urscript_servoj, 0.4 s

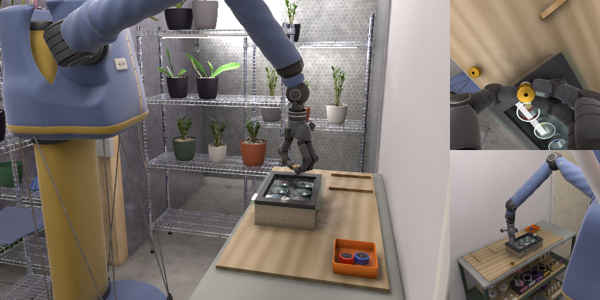R joints 115 14 -142 98 -42 18 -146, 801 -95 106, 1 0 -100, 73 -69 1, 22, tips 0 -24 158, 15 21 159, -15 21 160. Torso joints 757. Base. Camera 870 -1510 551, -21 94 -26, 98 22 -1
servoj([2.0095, 0.2391, -2.4813, 1.7040, -0.7381, 0.3155, -2.5492])
rq_move(219)
set_thumb([0.000, -0.024, 0.158])
set_index([0.015, 0.021, 0.159])
set_middle([-0.015, 0.021, 0.160])
set_torso([0.757])
set_base([0.000, 0.000, 0.0000])

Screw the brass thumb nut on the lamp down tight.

servoj([1.9547, 0.2937, -2.3730, 1.6890, -0.8602, 0.2811, -2.0832])
rq_move(249)
set_thumb([0.000, -0.017, 0.156])
set_index([0.015, 0.016, 0.158])
set_middle([-0.015, 0.016, 0.158])
set_base([0.000, 0.000, -0.0001])
